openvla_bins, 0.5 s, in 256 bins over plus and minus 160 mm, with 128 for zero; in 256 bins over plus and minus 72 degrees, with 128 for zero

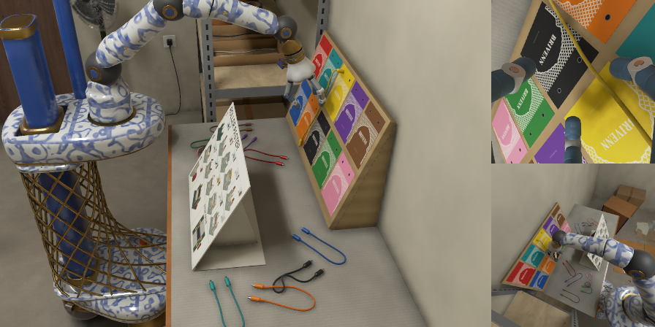R 207 -203 1560, 38 74 56, 92 -38 -12, 75, tips 0 -46 147, 39 23 147, -39 23 147. Base. Camera 963, -1 -82 -57

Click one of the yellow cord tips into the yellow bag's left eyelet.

145 132 134 128 129 129 88 128 139 128 118 123 128 138 123 128 128 128 128
